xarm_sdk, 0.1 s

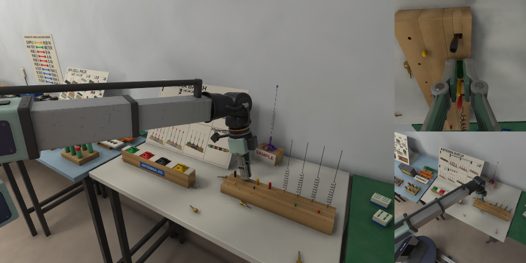R 443 717 52, 21 0 -98, 0 100 0, 7. Base. Camera 665 128 476, -52 75 -41, 83 56 -2
arm.set_servo_cartesian([443.4, 716.8, 51.7, 179.9, 11.8, 180.0])
arm.set_gripper_position(58)
base.move(0.0, 0.0, 0.0)

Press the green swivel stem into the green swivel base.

arm.set_servo_cartesian([442.7, 716.7, 73.6, 179.9, 11.8, 180.2])
arm.set_gripper_position(1)
base.move(-0.2, 0.0, 0.0)
